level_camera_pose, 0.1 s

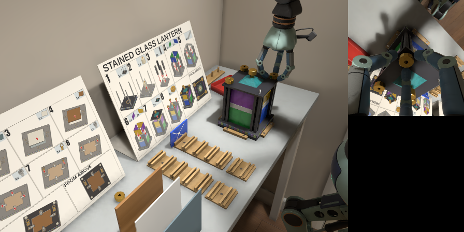R 296 434 821, 0 100 0, -47 0 -88, 33, tips 0 -25 147, 21 12 147, -21 12 146. Base. Camera 1396, -2 58 81, 100 3 0
R574609455500600500453500412033t500500500i500500500m500500500 B500500500

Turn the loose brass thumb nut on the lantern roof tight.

R574609455500600500502500400033t500501500m501499500
